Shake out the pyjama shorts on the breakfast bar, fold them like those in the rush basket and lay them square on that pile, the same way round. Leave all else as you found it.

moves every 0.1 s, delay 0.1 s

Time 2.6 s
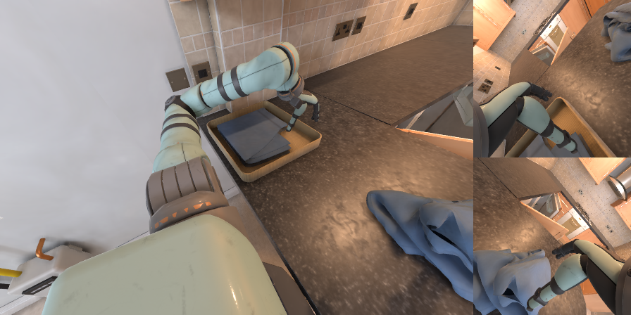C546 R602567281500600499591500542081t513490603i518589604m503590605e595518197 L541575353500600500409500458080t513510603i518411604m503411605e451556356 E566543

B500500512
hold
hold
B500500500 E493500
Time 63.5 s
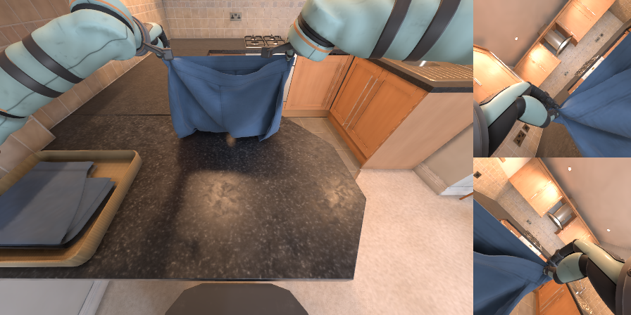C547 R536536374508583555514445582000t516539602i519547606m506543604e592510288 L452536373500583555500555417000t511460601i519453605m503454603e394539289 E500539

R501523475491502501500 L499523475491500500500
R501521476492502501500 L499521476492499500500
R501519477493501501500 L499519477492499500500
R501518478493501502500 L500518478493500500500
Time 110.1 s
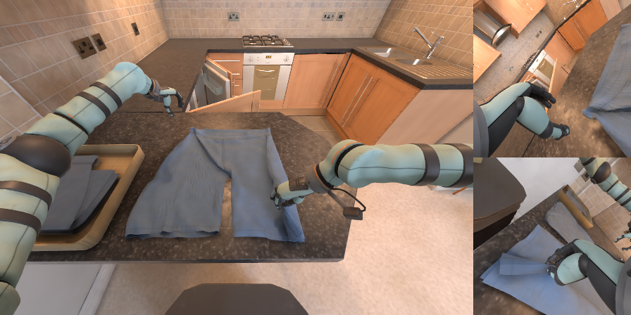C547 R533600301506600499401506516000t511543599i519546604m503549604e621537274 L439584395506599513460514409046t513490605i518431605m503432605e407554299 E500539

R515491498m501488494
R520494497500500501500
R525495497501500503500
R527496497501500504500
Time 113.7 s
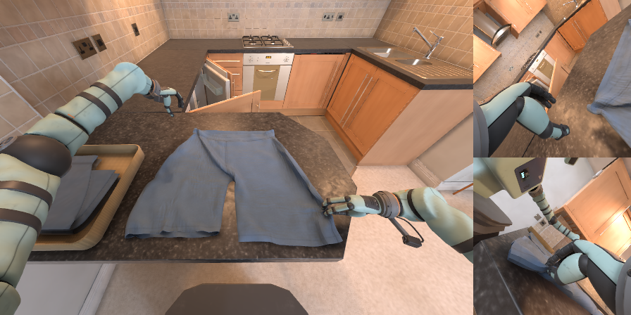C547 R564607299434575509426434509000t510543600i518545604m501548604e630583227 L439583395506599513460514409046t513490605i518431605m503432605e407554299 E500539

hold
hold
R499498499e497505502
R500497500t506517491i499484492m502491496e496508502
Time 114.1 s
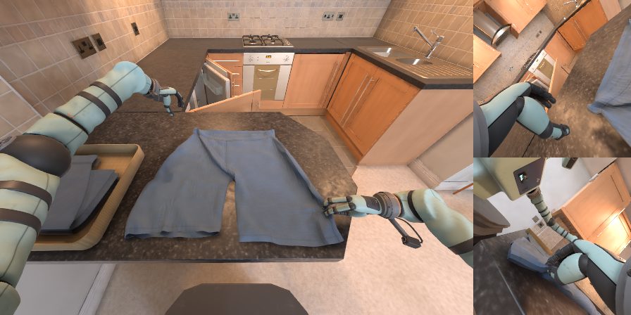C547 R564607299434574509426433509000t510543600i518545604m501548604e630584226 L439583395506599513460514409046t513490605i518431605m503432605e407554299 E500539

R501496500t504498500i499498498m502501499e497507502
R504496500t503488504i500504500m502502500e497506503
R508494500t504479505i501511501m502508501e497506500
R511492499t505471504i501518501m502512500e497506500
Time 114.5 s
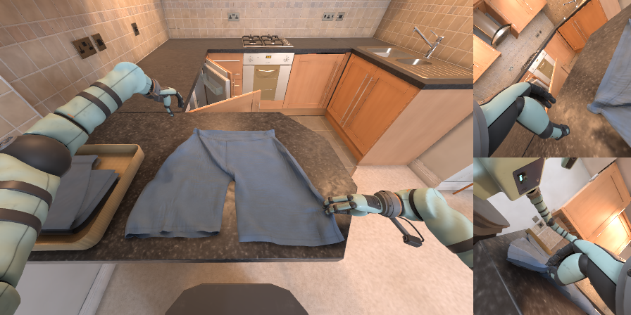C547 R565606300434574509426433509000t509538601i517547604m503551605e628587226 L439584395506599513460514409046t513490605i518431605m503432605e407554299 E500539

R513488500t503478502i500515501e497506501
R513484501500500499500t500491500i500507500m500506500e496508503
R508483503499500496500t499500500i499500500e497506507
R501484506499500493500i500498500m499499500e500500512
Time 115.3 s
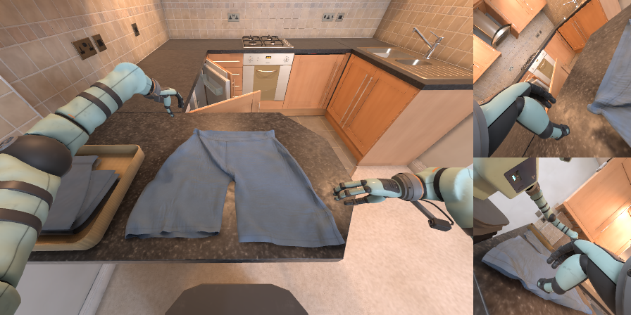C547 R571595305447584507416446511031t513517604i518561605m503561605e630582234 L439584395506599513460514409046t513490605i518431605m503432605e407554299 E500539

R491486517498502486500
R490489520498502485500
R488492522498503487500
R486494523498504489500
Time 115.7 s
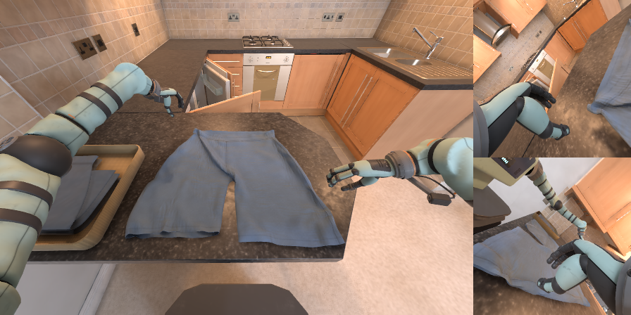C547 R567590314467594505407466516030t513518604i518561605m503561605e632571247 L439584395506599513460514409046t513490605i518431605m503432605e407554299 E500539

R484496523499504489500
R482497523499503490500
R481497522499502492500
R481497520499502493500
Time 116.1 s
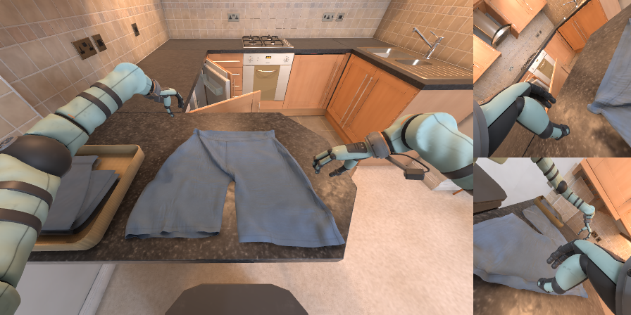C547 R561589324482598503404482521030t513518604i518561605m503561605e627567262 L439584395506599513460514409046t513490605i518431605m503432605e407554299 E500539

R483498518499502493500
R486498516500502494500
R491498508
R496498501500501499500
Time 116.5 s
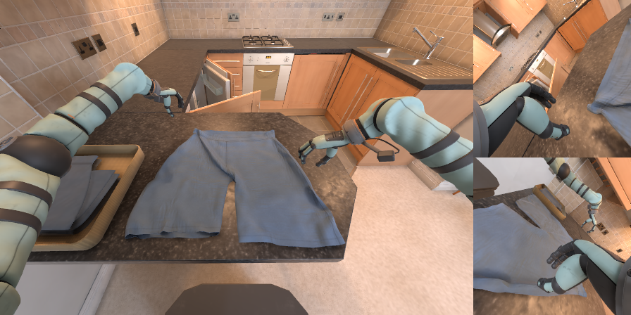C547 R555589331491600502403491523030t513518604i518561605m503561605e623566270 L439584395506599513460514409046t513490605i518431605m503432605e407554299 E500539

hold
hold
R496501503500499500500t500502500i500498500m500498500
R492504507500499499500t500504500i500496500m500495500
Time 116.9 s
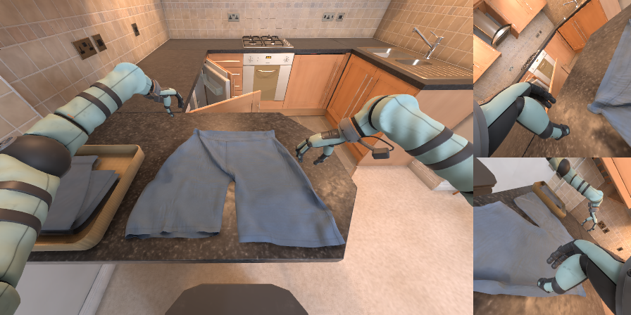C547 R554589332492600502403492524030t513518604i518561605m503561605e622566271 L439584395506599513460514409046t513490605i518431605m503432605e407554299 E500539

R491506508500499498500t500504500i500496500
R491505508500499498500t500504500i500496500m500495500
R491506507500499498500t500504500i500496500m500495500
R492507507500499498500t500504500i500496500m500495500
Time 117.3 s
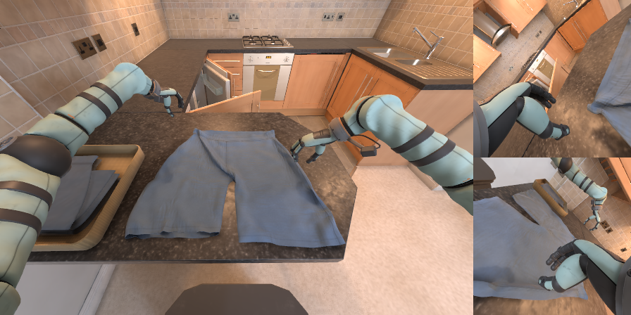C547 R550592336495600501403495522021t513522604i518556605m503555605e618568277 L439584395506599513460514409046t513490605i518431605m503432605e407554299 E500539

R493508507500499498500t500504500i500496500m500495500
R494508508500499498500t500504500i500496500m500495500
R495510507500498498500t500504500i500495500
R496512506500498498500t500504500
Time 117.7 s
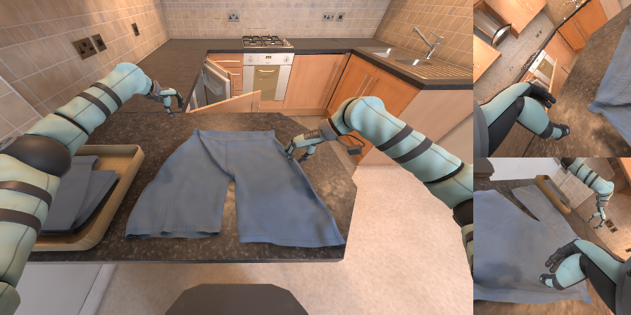C547 R547597340498600501402498521011t513527604i518551605m503549605e614570281 L439584395506599513460514409046t513490605i518431605m503432605e407554299 E500539

R498514505500499498500t500503499i500498499
R499516504t501513496i499492497m501495498
R501519504t500501500i500499500m500499500
R503520503t501509497i500495498m500497498
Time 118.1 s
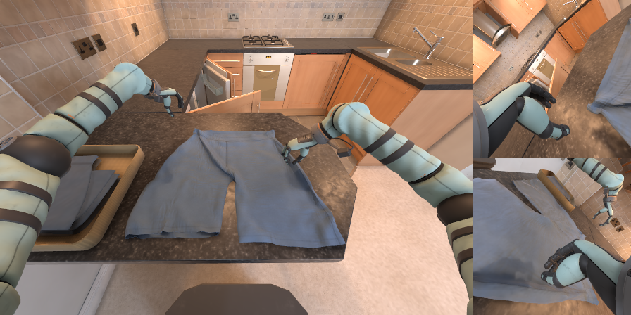C547 R547604343500600500402500519000t513534603i517545604m504546604e611574282 L439584395506599513460514409046t513490605i518431605m503432605e407554299 E500539

R507514503t501514494i500490496m500495498
R511506503t500498501i500501501m500501501
R518502503t500497501i500502501m500502501
R524500503t500494503i500503502m500504502
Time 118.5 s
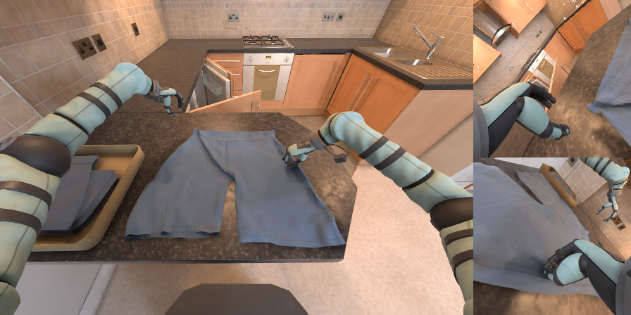C547 R551610345500600500402500519000t513536603i518545604m503544604e612576281 L439584395506599513460514409046t513490605i518431605m503432605e407554298 E500539

R526499503i500502501
R524499503
R523499503m500501500
R522498503
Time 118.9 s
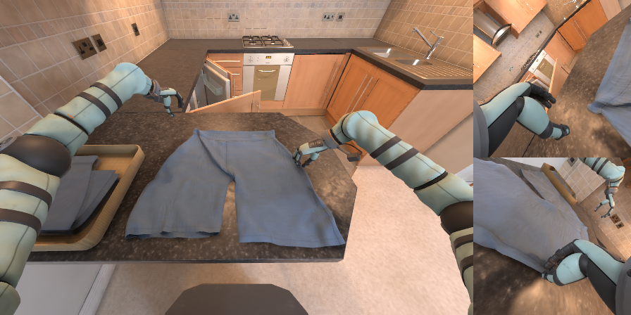C547 R562610347500600500402500519003t513532605i518548606m503547605e614575278 L439584395506599513460514409046t513490605i518431605m503432605e407554299 E500539

R520494502
R517489500
R510486499
R503486498
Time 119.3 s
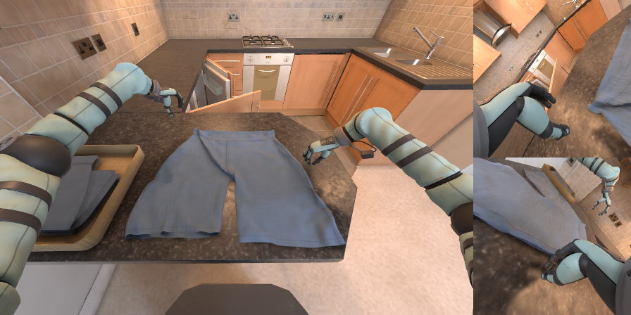C547 R570608348500600500402500519004t513531605i518548606m503548605e616572277 L439584395506599513460514409046t513490605i518431605m503432605e407554299 E500539

R499486497
R498485496
R498484495
R499484495
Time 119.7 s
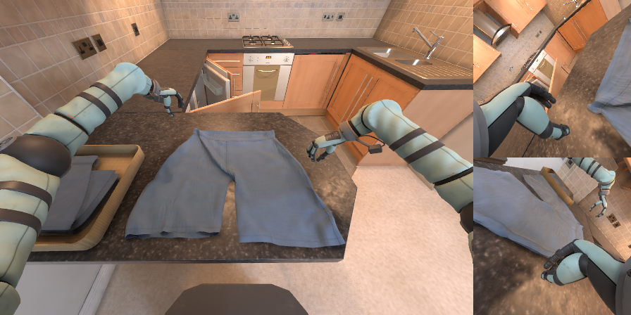C547 R570602347500600501402500519004t513531605i518548606m503548605e618569277 L439584395506599513460514409046t513490605i518431605m503432605e407554299 E500539

R498484494
R497484494
R497484494
R497484493
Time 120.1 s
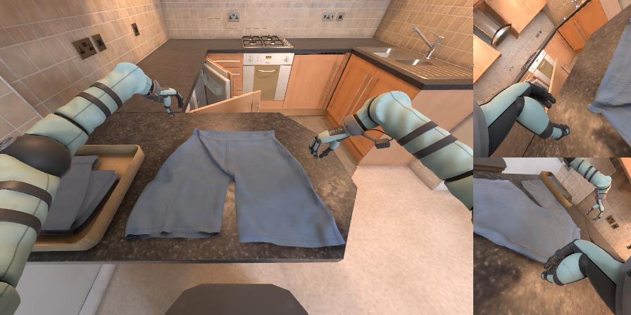C547 R569595345500600501402500519004t513531605i518548606m503548605e619565276 L439584395506599513460514409046t513490605i518431605m503432605e407554299 E500539

R496484493
R496485494
R498490495
hold
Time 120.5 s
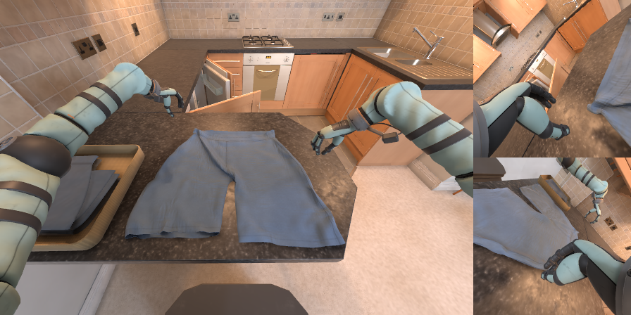C547 R568589342500600501402500519004t513531605i518548606m503548605e620562276 L439584395506599513460514409046t513490605i518431605m503432605e407554299 E500539

hold
hold
B500504496
B499514483
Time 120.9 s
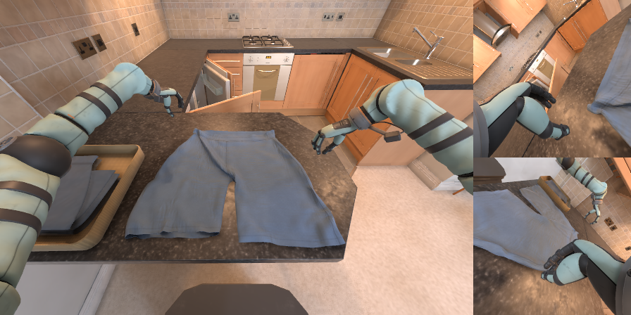C547 R568589342500600500402500519004t513531605i518548606m503548605e619562276 L438584395505599513460514409046t513490605i518431605m503432605e406554299 E500539

B499527465
R494497498500500499500 B499539450
B499547441
R496497499 B498550438
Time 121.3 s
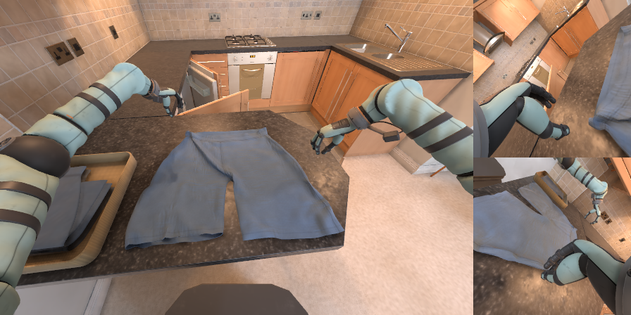C547 R567589342500600500402500519004t513531605i518548606m503548605e619562276 L438584395506599513460514409046t513490605i518431605m503432605e406554299 E500539

B499546442
B499538451
B499527466
B499513483
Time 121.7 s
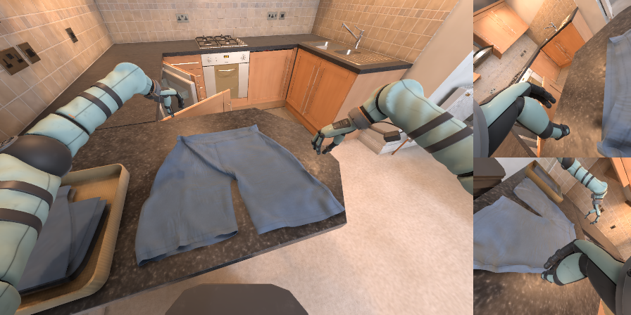C547 R568589342501600500402501519004t513531605i518548606m503548605e622563276 L439584395506599513460514409046t513490605i518431605m503432605e409554299 E500539

hold
hold
hold
hold
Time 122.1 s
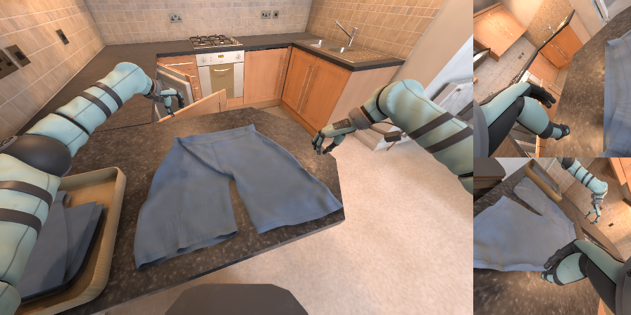C547 R568589342500600500402500519004t513531605i518548606m503548605e619562276 L438584395505599513460514410046t513490605i518431605m503432605e406554299 E500539

hold
hold
hold
hold
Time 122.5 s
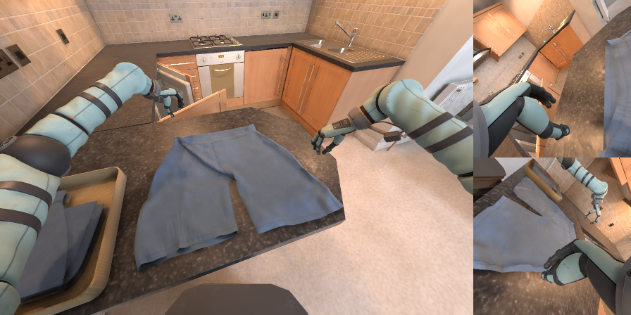C547 R568589342500600500402500519004t513531605i518548606m503548605e620562276 L439584395506599513460514409046t513490605i518431605m503432605e407554299 E500539

R491496494t500499500m500501500
R479494489t500493500i500506500m500506500 L499498498500501500500
R474493487t500488500i500512500m500512500 L498499497499502500500
R474493487t500484500i500516500m500515500 L498499497
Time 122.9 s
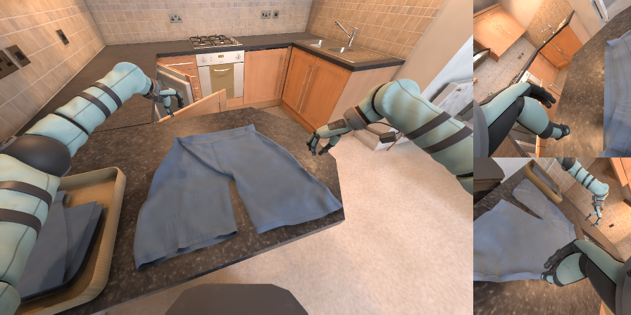C547 R561587339501600500402501519014t513526605i518552606m503553605e620562276 L438584395506599512459513410046t513490605i518431605m503432605e407554299 E500539

R473493486t500486499i500514499m500514500 L498498497499501501500
R471494485 L499498497499502501500
R469494484500499501500i500504500 L499499497
R467493483t500498500 L498499496500502500500
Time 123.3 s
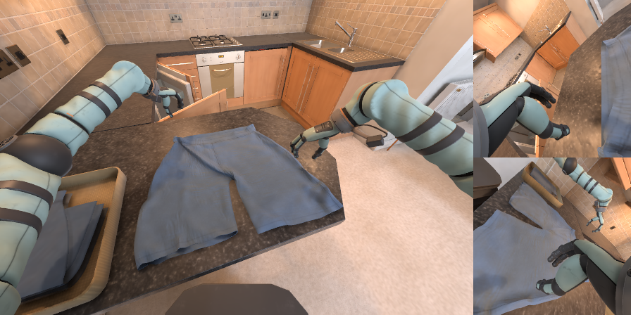C547 R548585333500600500402500519040t513513604i518566605m503566605e618561279 L438584394505599511456512411046t513490605i518431605m503432605e407554299 E500539

R465493482 L497499496499502500500
R462494481 L497499496499502501500
R460494480 L497499495499502501500
R458494479 L497499495499502500500
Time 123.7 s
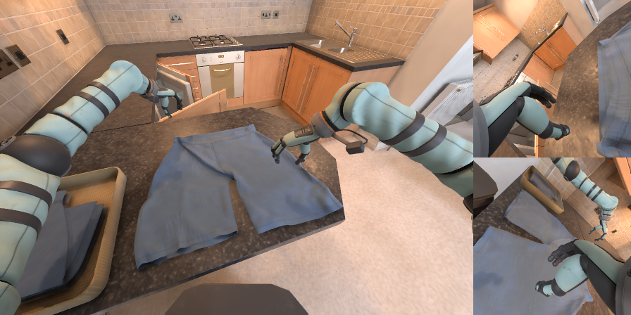C547 R532583325500600500402500518042t513512604i518566605m503567605e613561285 L437584393504599509453510412046t513490605i518431605m503432605e407554299 E500539

R456495478500499501500 L497499495499503500500
R454496477 L497500494499503501500
R453496476e470501523 L497500494499503501500
R453497476500499500500e465501524 L496500494499503501500
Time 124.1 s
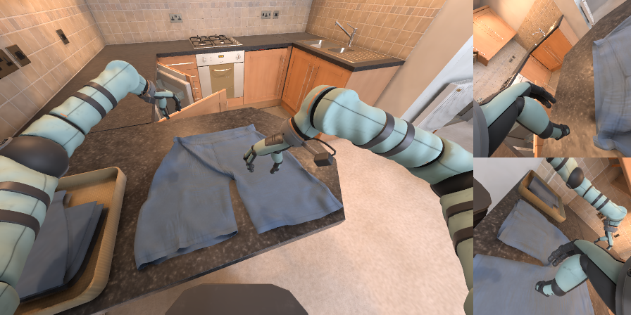C547 R514582316500600500402500518042t513512604i518566605m503567605e605560292 L436585391504600507450509414046t513490605i518431605m503432605e406554298 E500539

R453498476e463499522 L496500494499503501500
R453498476500499501500e460498520 L496499494499503501500
R453499476500499501500e458499518 L496499493499503501500
R454501477500499501500e456500515 L496502492498504501500
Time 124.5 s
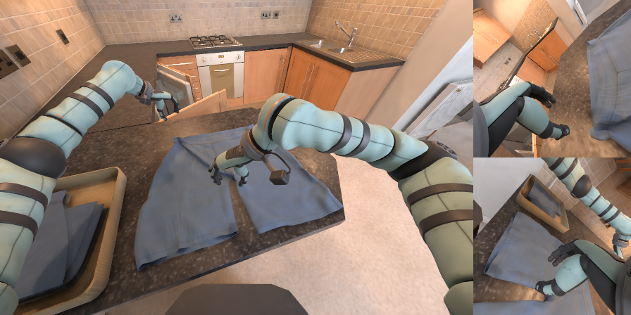C547 R491582304501600500401500516042t513512604i518566605m503567605e584558303 L433586389503600505445506416046t513490605i518431605m503432605e405555297 E500539

R456502478500499501500e457500511 L496502492498504501500
R458502478500499501500e458500508 L496502492499504500500
R461503479500499501500e460501506 L496502493499503501500
R463504481e461502503 L496502493499503501500
